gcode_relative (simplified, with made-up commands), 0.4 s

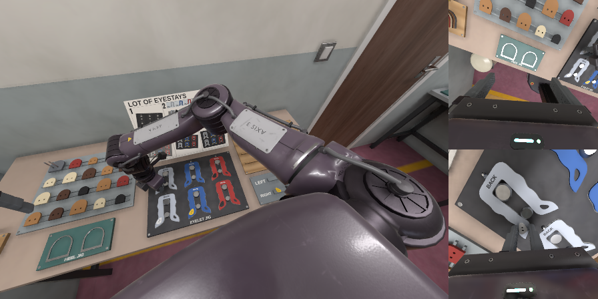R 484 71 19, 0 0 -100, -86 -51 0, 21. L 446 362 273, 0 0 -100, 0 -100 0, 110. Base. Head -31 53. Camera 119 -36 633, 51 -32 -80, -52 -85 0

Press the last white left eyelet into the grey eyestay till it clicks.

T1 G91 G1 X0.8 Y-0.1 Z8.2 A-0.2 B0.1 C0.0 S0.0
